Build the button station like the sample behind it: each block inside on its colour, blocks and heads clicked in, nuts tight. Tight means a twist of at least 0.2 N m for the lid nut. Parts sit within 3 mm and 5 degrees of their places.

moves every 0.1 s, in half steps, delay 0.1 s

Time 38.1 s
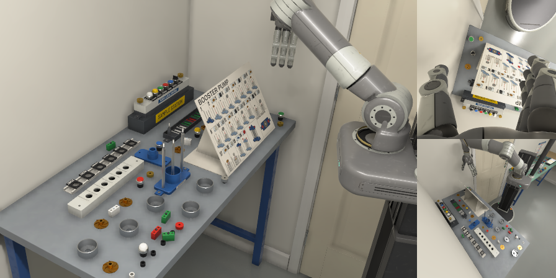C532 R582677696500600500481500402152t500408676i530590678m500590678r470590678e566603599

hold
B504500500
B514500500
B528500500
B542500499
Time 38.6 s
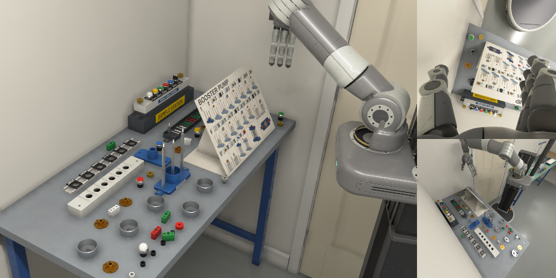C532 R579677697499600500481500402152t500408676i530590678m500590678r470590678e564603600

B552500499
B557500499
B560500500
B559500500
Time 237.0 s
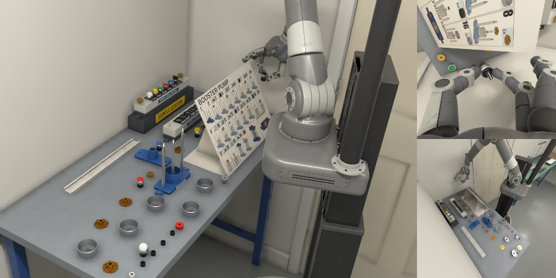C532 R570704715467591526434458563022t500476676i530595676m500521677r470594676e569581623

R448416465494490498500e485464441
R435430455495486494500e485466439
R422442448496484492500
R413460450496484492500
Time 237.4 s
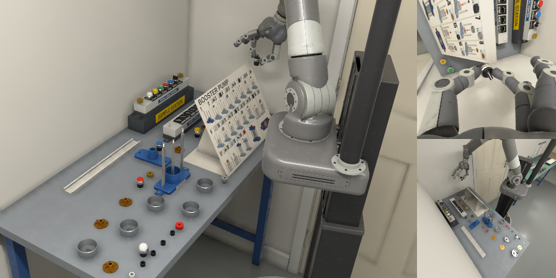C532 R559686707467592520429461559022t500476676i530595676m500521677r470594676e566572609

R408476453496484492500
R402496459498482493500
R398512464498484493500
R399526469497486495500
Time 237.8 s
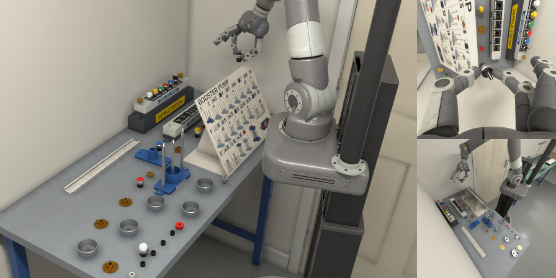C532 R539680697470594515420467550022t500476676i530595676m500521677r470594676e562568599

R400536471499488497500
R404546472501488498500
R408552472501488498500
R414556467503488499500
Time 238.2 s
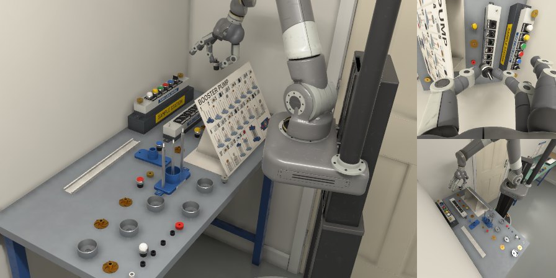C532 R517688690472595511415470543022t500476676i530595676m500521677r470594676e554571600

R421560465503488499500
R425562458504488501500
R428564455503488503500
R433568452503488505500
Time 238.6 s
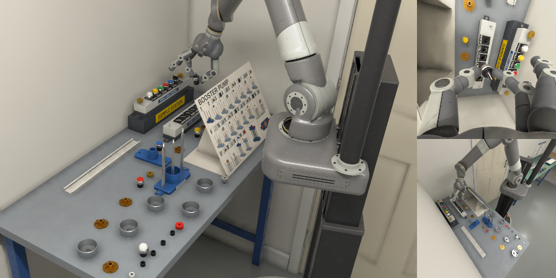C532 R499701683472596510411471534022t500476676i530595676m500521677r470594676e546575602

R437572453505488506500
R440574452505488506500
R441576453505490506500
R443578455505490506500
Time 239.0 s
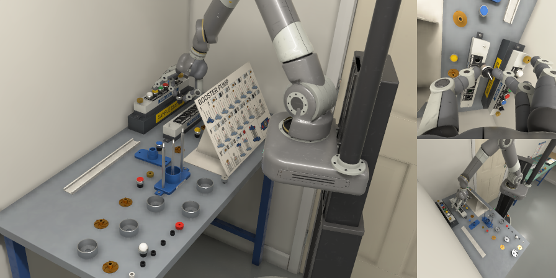C532 R485717672469594510409467525022t500476676i530595676m500521677r470594676e539580606

R444578458503490505500
R447578461503490505500
R448576465503492505500
R456568472501494504500e484548543
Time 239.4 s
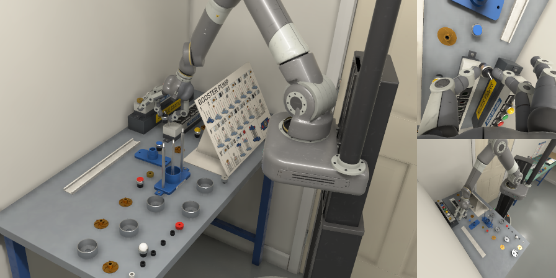C532 R472734662465593509408464517022t500476676i530595676m500521677r470594676e533588614

R465556479501494504500e488544538
R475540486e493532529
R484526491
R491512495499498502500
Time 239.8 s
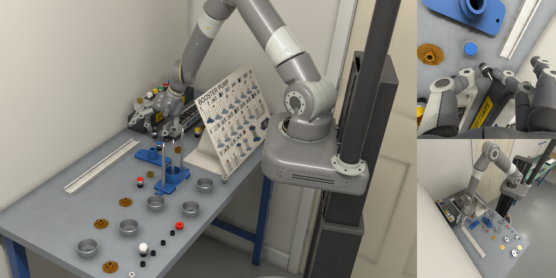C532 R464747657463592508408462514022t500476676i530595676m500521677r470594676e529598621

hold
hold
hold
R500508500
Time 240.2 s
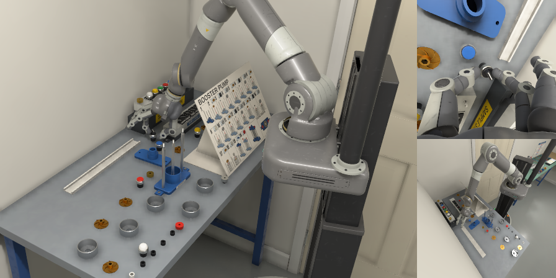C532 R463749657462592508409461513022t500476676i530595676m500521677r470594676e529599623

R500514500
R500514500
R500510500
R500508500
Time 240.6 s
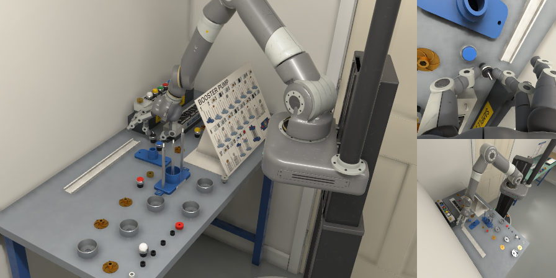C532 R463751657462592508409461513022t500476676i530595676m500521677r470594676e530601625

R500506500
hold
hold
hold
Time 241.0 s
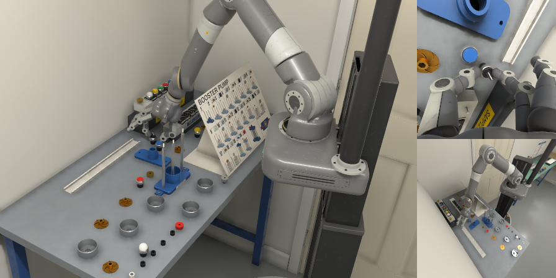C532 R463752657462592508409461513022t500476676i530595676m500521677r470594676e530602626

Rt500505498m500493498
Rt500499500m500499500
Rt500498500m500501500
Rt500497500m500502500
Rt500496500m500504500
Rt500494500i500508496m500506500r500509496
Ri500516491m500506500r500519490
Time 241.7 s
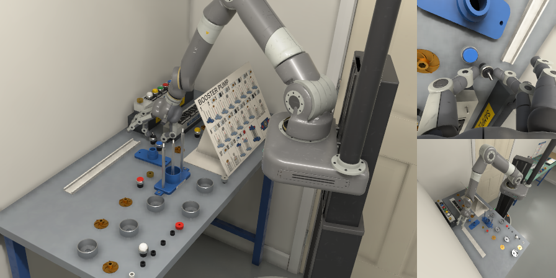C532 R463752657462592508409461513030t500472676i530595676m500525678r470594676e530602626

Ri500517490m500504500
Ri500516490r500519488
Ri500512492r500513491
Ri500510493r500510492
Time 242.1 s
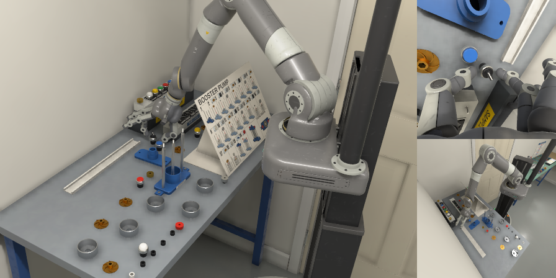C532 R463752657462592508409461513038t500468676i530615665m500530678r470618663e530602626

Ri500507494
Ri500504496
R500498500501500498500i500502498r500503497
R500498500499496496500i500505496
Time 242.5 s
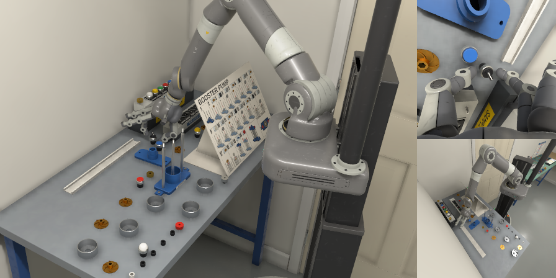C532 R463752657462592508409461513038t500468676i530620661m500530678r470622659e530602626

R497498501500490494500i500505496
R496498501499484489500
R494498500497478482500r500504496
R492498500498472479500
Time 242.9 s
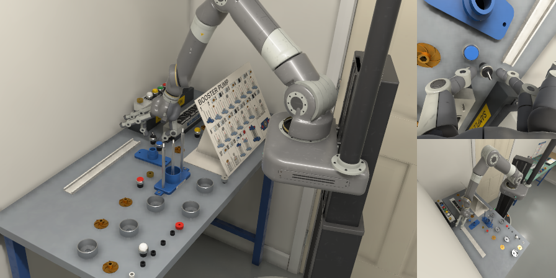C532 R462752657468595504406467505039t500468676i530624658m500530678r470622659e523602619

R491498501499468477500
R495500503501468475500
R497500501503468476500
R496502499504474480500
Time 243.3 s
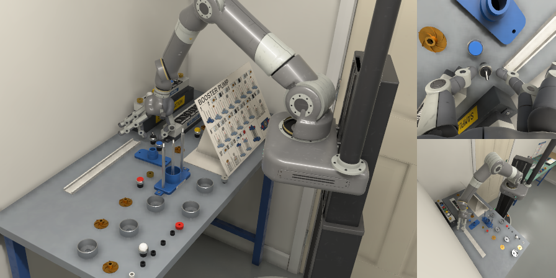C532 R461752657485599498403484481039t500468676i530623658m500530678r470622659e511606609

R496504499503480484500
R498504499502486488500
R500502500
R501500498501498498500
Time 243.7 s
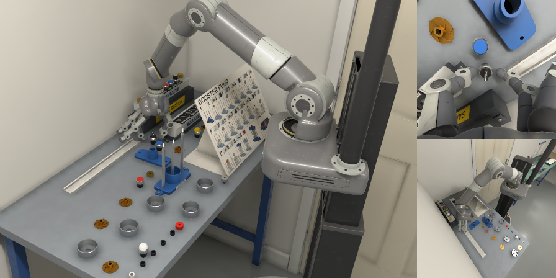C532 R461752657496600498405495468039t500468676i530623658m500530678r470622659e506611605

hold
hold
hold
Rt500505500m500495500r500503498
R500500500
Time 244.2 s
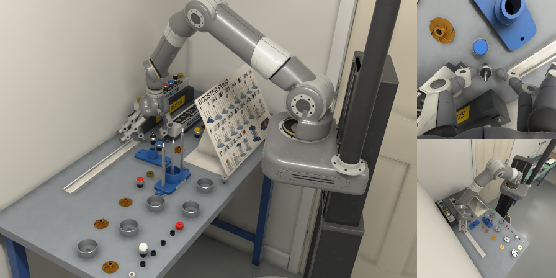C532 R461752657496600498406496467038t500468676i530623658m500530678r470622659e505611604

hold
Rt500505500m500495500
Rt500505500
Rm500495500
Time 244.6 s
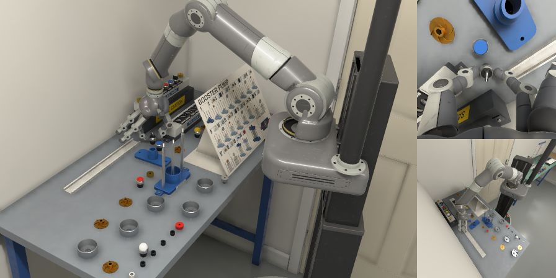C532 R461752657496600498406496467027t500474676i530623658m500524678r470624657e505611604

Rt500501500i500501499m500497499
Rt500504498i500498501m500491497r500495504
Rt500508497i500494505m500486495r500493506
Rt500509497i500492507m500486495r500492506
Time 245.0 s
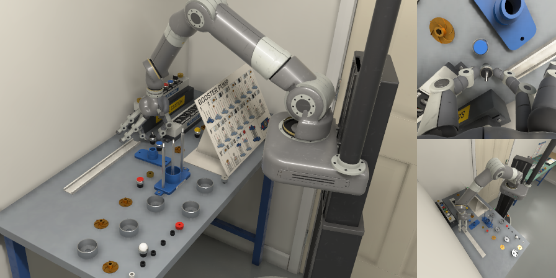C532 R461752657496600498406496467025t500474676i530620661m500523678r470622659e505611604

R500490500t500510497i500493505m500486495r500492506
R500472500i500494504r500492506
R506450508500498500500i500495503r500492505
R515430519500494500500i500493504r500492505
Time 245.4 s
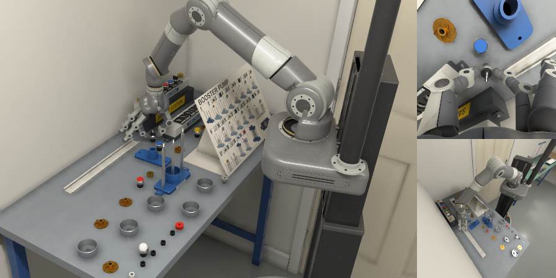C532 R461748657496600499406496467024t500475676i530610668m500522678r470613666e506609603

R531424541500486500500i500493504r500492505e534458506
R549428565500480500500i500493504r500492505e541466523
R564444585498474499500i500493504r500492505e547478544
R571460595498470499500r500491504
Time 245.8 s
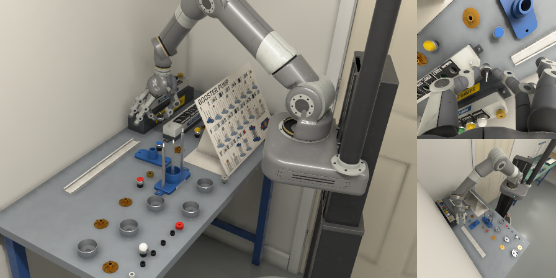C532 R469733668496600499410496456024t500475676i530603673m500522678r470603672e513601605

R574480600500468500500
R575498603500466500500
R575510601500468500500
R577514603501468498500
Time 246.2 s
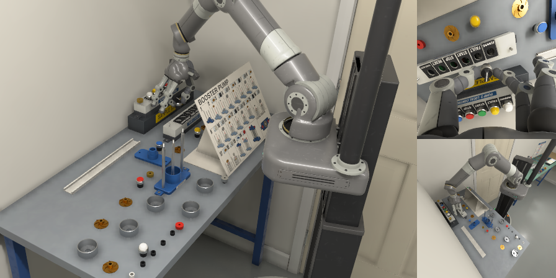C532 R486729690496600497424495435024t500475676i530599675m500522678r470595676e524601619

R572514598501470498500
R566514590502472501500e535542557
R559514579502474501500e531542549
R549512565502478501500e529538542
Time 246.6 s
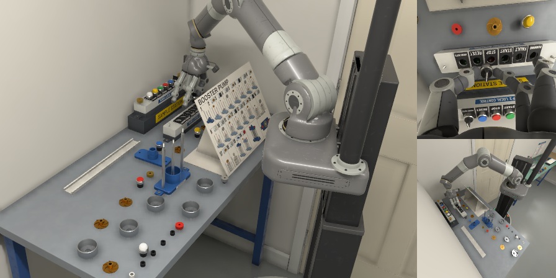C532 R501733711498600496441495419024t500475676i530599675m500522678r470595676e532610634

R535512549502486501500e520530529
R521514527502492501500
R508514513500496500500
R505510506500498500500
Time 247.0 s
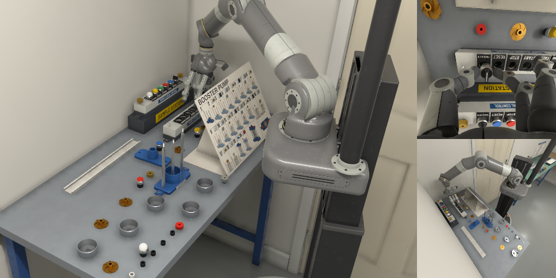C532 R508736720498600496450495414024t500475676i530599675m500522678r470595676e537617641

R501504503
hold
hold
R500500500
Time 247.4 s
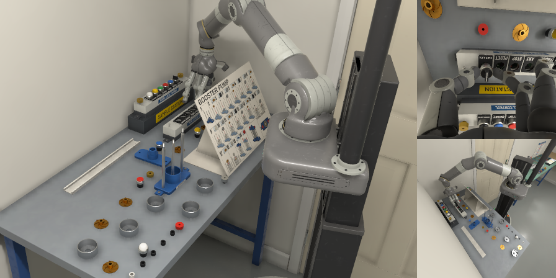C532 R508737721498600496450495414024t500475676i530599675m500522678r470595676e538619642

hold
R500500500
R497502501
R497506503
R499510502
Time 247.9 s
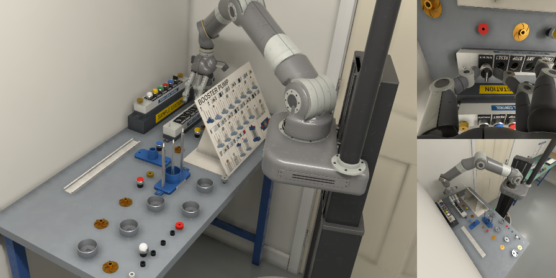C532 R508737721498600496450495414024t500475676i530599675m500522678r470595676e537619642

R500510500
R501510498
R500506500
hold
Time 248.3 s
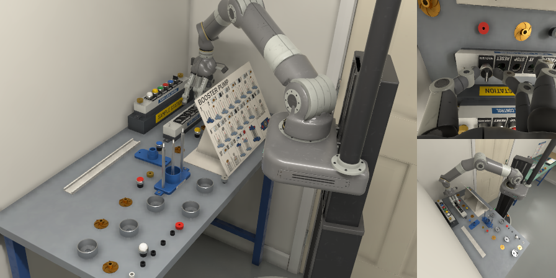C532 R508739721498600496450495414024t500475676i530599675m500522678r470595676e537621643

R500500500
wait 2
R503498499t500515494i500500499m500477491r500502499
R505498497t500523491m500467485
R503502497t500523490i500499500m500466484r500501500
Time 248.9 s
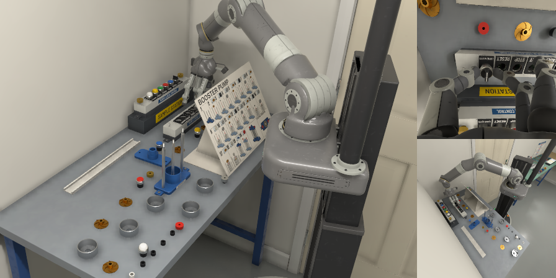C532 R508740721498600496450495414023t500475675i530598675m500522678r470595675e537621643

R500506500i500497501m500466484r500499501
R500510500
R500512500t500522491m500465484
R501514498
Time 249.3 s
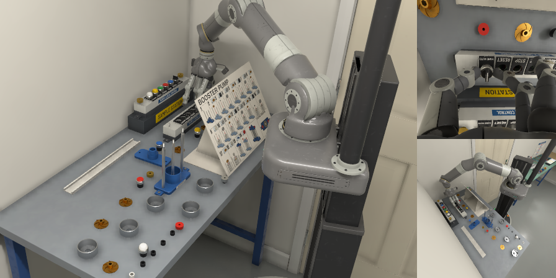C532 R508740721498600496450495414022t500477675i530596675m500522677r470596676e537621643

R501518498
hold
hold
hold
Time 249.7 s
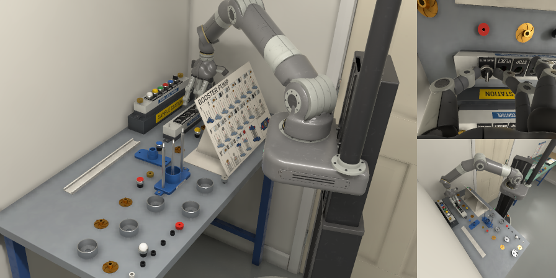C532 R508742721498600496450495414022t500477675i530595676m500522677r470595676e537622643

R500504500t500517494m500473489
R500500500t500506498m500490497
Rt500499500m500501500
Rt500498500m500502500
R501500498t500497500m500503500
R501498498t500497500
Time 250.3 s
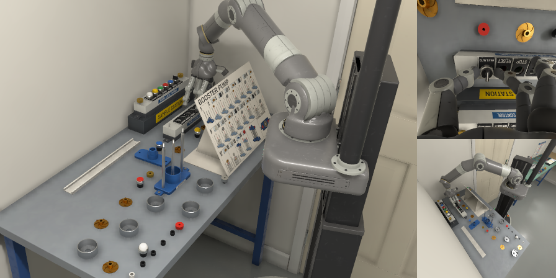C532 R508742721498600496450495414027t500474675i530595676m500525678r470595676e537622643

R500490500t500497500m500502500
R500482500
R500476500i500513493m500502500r500513493
R500474500t500498500i500520489r500517491
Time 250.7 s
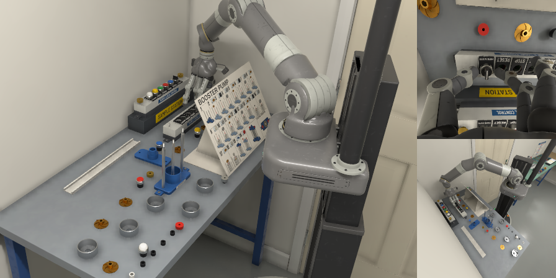C532 R508739721498600496450495414032t500471675i530596675m500527678r470595676e538621643

R500472500r500517490
R500472500i500514490r500515489
R500482500i500511491r500513490
Ri500509493r500510492
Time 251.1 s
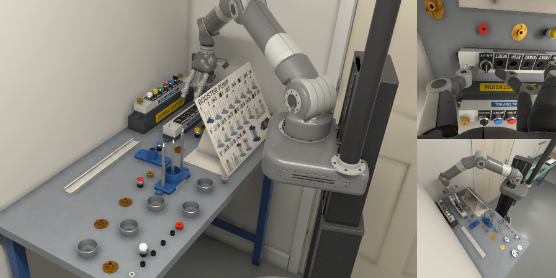C532 R508733721497600496450495414035t500470675i530617663m500528678r470616663e538617641

hold
hold
R501498498498498499500t500503501m500496500r500502499
Rt500504501m500495500
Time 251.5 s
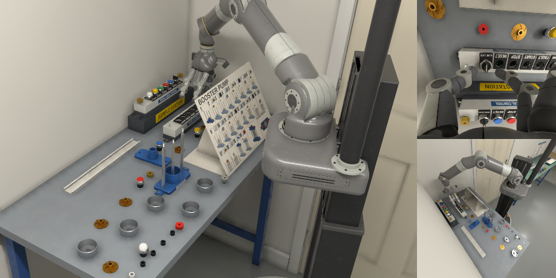C532 R508733721498600496450495413035t500470675i530625657m500528678r470624658e538617641

Rm500495500
Rt500505500m500495500
R500500500499500502500t500506500m500495500
Rt500506500m500495500
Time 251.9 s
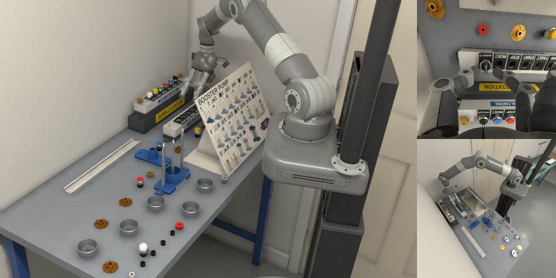C532 R508733721498600495451495413024t500475676i530624657m500522678r470625657e538617641

R500502500t500505500m500495500
R498502499497500501500t500506500i500500499m500495500
Rt500506500m500495500
Rt500505500m500495500
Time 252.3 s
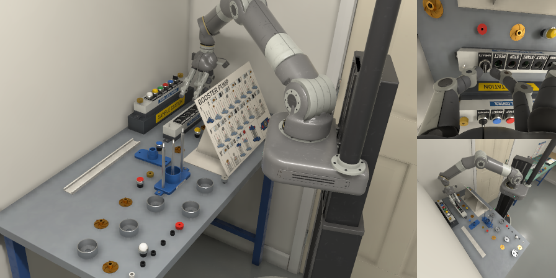C532 R508734721497600494451493413012t500481676i530623659m500516678r470625657e539618642

Rt500506500m500495500
R501500498499502502500t500505500m500495500
R500502500t500506500m500495500
R500502500t500504499m500494498r500499501
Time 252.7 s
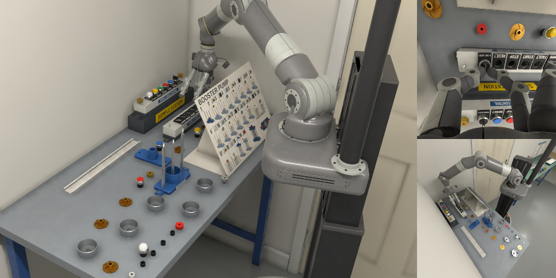C532 R508734721496600493450492414000t500487676i530619662m500510678r470625657e539618642

R498508499t500515493i500502498m500478489r500496503
R499512497t500520490i500497503m500470484r500493506
R501516498t500514494i500490508m500480490r500493506
R501516498t500506497i500489508m500490495r500492506
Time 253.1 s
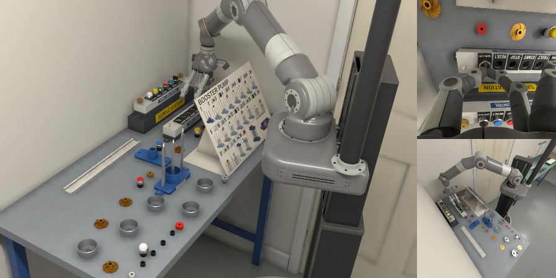C532 R508735721496600494450492414000t500490675i530617664m500507677r470620661e539619643

R501522496t500503499i500495504m500494498r500492506
R501528496t500504499i500503497
R501532496i500508494
R503536497i500509493r500501499
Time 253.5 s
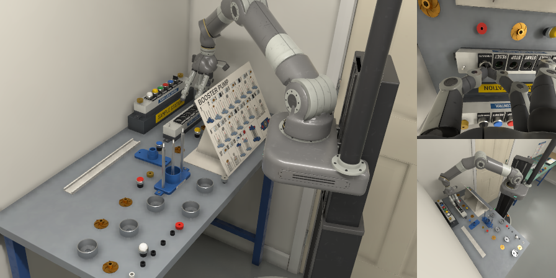C532 R508736721495600494450493414000t500492674i530609669m500509677r470612667e539619643

R503538497i500510493m500492498r500504497
Rr500505496
R502536494
hold
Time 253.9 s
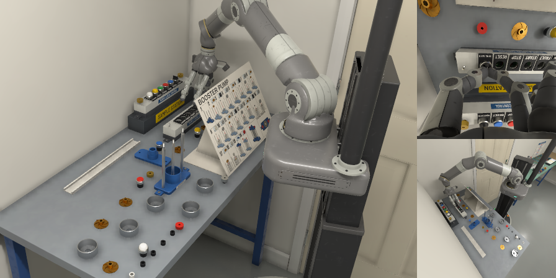C532 R508736721495600495450493414000t500492674i530618663m500510677r470615664e539620643

Ri500499500r500502499
R502540494
R504544495
R504548495r500501499
R504550495r500502498
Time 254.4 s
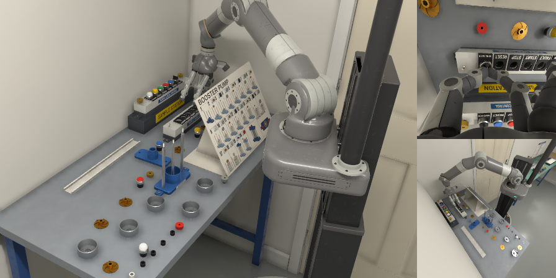C532 R508736721495600495450493414000t500493674i530617663m500510677r470618663e539620643

R504550493
Rr500499500
hold
hold
R499550496
